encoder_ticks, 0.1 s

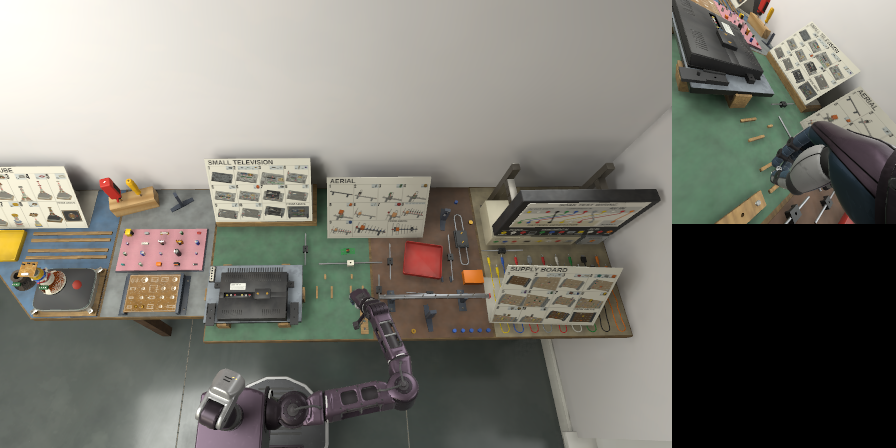R joints 94 87 -111 104 98 -38 -19, 439 -363 915, 0 0 -100, 86 50 0, 2, tips 13 32 105, 20 47 106, 6 47 105, -8 35 52, -18 33 47. Torso joints 666. Base. Camera 20 -265 2472, 43 -1 -90, -1 -100 1
3122,3033,781,3231,3160,1616,1828,2,13,32,105,20,47,106,6,47,105,-8,35,52,-18,33,47,666,0,0,2048

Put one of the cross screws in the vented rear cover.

3140,2997,809,3316,3046,1580,2015,0,13,35,103,20,44,105,6,45,105,-8,35,52,-18,33,47,666,0,0,2048
